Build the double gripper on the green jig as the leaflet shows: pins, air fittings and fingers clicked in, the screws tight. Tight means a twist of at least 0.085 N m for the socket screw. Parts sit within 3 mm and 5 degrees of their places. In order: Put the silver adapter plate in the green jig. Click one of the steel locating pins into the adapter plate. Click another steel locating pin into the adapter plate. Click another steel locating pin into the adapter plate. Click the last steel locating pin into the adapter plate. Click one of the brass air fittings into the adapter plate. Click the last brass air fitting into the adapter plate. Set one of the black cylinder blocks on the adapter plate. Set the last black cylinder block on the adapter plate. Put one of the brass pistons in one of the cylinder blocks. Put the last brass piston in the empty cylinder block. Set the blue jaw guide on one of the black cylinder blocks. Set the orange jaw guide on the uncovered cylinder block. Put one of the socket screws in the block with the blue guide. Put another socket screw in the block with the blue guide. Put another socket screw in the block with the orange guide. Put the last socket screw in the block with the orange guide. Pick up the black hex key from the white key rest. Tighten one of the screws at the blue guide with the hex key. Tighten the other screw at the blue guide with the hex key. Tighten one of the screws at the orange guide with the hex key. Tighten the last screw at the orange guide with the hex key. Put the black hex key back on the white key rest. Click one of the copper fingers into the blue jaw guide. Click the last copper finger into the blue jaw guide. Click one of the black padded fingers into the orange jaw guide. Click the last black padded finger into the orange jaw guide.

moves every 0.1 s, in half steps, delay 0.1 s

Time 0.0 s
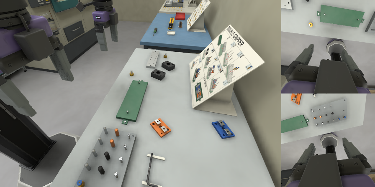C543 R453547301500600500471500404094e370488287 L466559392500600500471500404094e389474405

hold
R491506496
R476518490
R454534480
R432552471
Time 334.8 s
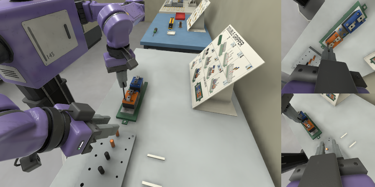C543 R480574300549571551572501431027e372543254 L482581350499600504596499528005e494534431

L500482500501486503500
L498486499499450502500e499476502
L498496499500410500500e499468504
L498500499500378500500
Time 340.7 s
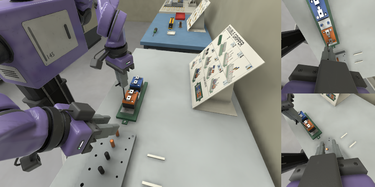C543 R480574300549571551572501431027e372543254 L483581350505600504571499430005e456480413

hold
L500502500500524500500
L500502500500554500500
L500504500499594502500e548514532
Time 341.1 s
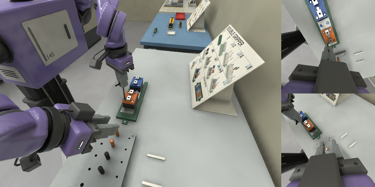C543 R480574300549571551572501431027e372543254 L483581350505600504566500425005e456481413

L500504500499622502500
L500504500501640503500e575532549
L501504498502648501500
L499504497502652501500e577552550
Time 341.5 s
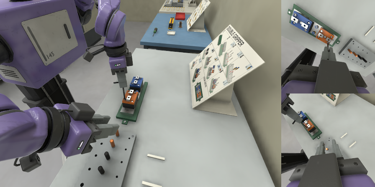C543 R480574300549571551572501431027e372543254 L483581349506600500502500400005e464483419

L499504497499652502500
L498504499499652502500e572566546
L498504499499652502500
L498504499500652500500e559572535
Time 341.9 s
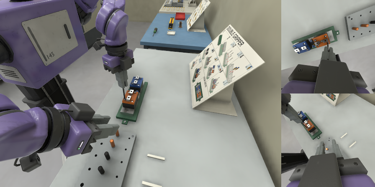C543 R480574300549571551572501431027e372543254 L483582349504600495423500436005e476492428

L496504499500650500500
L496504500500650500500e547576523
L497504501500652500500
L497504501499652502500e536576512
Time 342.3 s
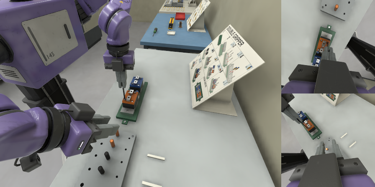C543 R480574300549571551572501431027e372543254 L482582349499600495402500519005e485503432

L497504501499652502500
L497504503499652502500e525572501
L497504503499652502500
L497504503499652502500e517564496
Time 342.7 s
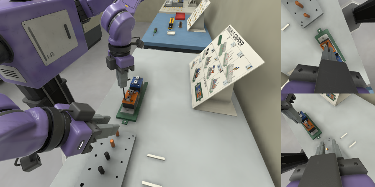C543 R481574300549571551572501431027e372543254 L482582349495600498453500588005e490514434

L499504504499652502500e514564493
L499504504499652502500
L499504504499652502500e508562486
L499504502500652500500
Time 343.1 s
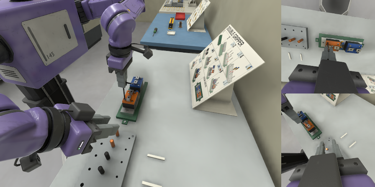C543 R480574300549571551572501431027e372543254 L482582350495600502540500592005e493524432

L499504502500648500500e503560486
L499504502502626501500
L499502502501598503500
L499492502501560503500
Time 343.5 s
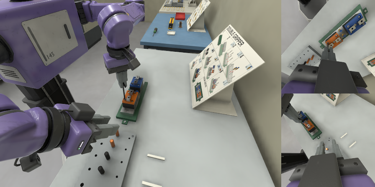C543 R480574300549571551572501431027e372543254 L482582350499600505594499534005e493533430

L499484502499526502500
L497482501500486500500e499488497
L497486501500450500500e499478502
L498494499500410500500e499466504
